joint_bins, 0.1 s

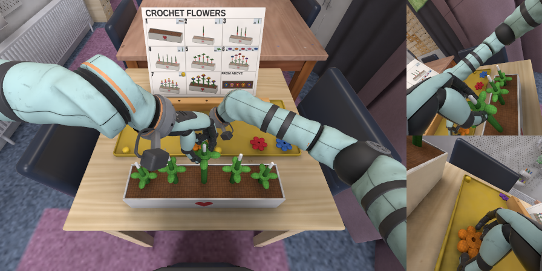R joints 70 31 -58 77 105 -66 2, 539 19 737, -24 10 -97, 38 92 0, 32, tips 13 8 94, 13 70 95, 5 37 62. L joints 97 60 -67 135 92 -65 80, 386 -2 943, -19 -21 -96, -69 72 -2, 12, tips 12 -22 104, 13 -57 105, 5 -37 57. Torso joints 153. Base. Head 0 40. Camera 205 0 1254, 58 0 -81, 0 -100 0

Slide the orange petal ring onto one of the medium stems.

128 128 128 127 128 128 128 91 128 128 128 128 128 128 128 128 128 124 127 126 128 123 129 128 0 128 128 128 128 128 128 128 128 128 128 128 128 128 128 128
